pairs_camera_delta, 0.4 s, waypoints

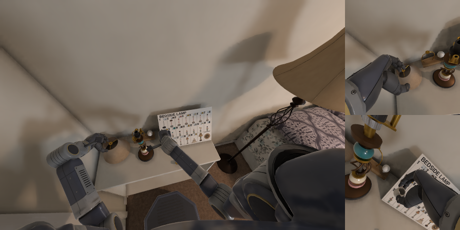R -68 174 794, -4 53 85, -28 -82 50, 23, tips 15 26 124, 23 64 125, 6 64 125, -10 41 57, -21 41 52. L -370 168 637, 19 56 81, 39 71 -58, 44, tips 15 -17 124, 24 -76 126, 6 -77 126, -10 -40 66, -21 -39 59. Base. Camera 902, 0 -64 -77

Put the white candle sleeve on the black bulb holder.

R: position x=-27 y=-70 z=-54 rotation rx=-0.1 ry=-7.8 rz=-9.4 grip=-14 thumb thumb_x=+1 thumb_y=+7 thumb_z=-2 index index_x=+0 index_y=-3 index_z=-1 middle middle_x=+0 middle_y=-3 middle_z=-1 ring ring_x=+0 ring_y=+2 ring_z=-1 little little_x=+0 little_y=+1 little_z=-1 | L: position x=+0 y=+0 z=+0 grip=+1 thumb thumb_x=-1 thumb_y=+0 thumb_z=+0 index index_x=+0 index_y=+0 index_z=+0 middle middle_x=+0 middle_y=+0 middle_z=+0 ring ring_x=+0 ring_y=+0 ring_z=+0 little little_x=+0 little_y=+0 little_z=+0 | base forward=-1 left=+0 turn_left=+0.0
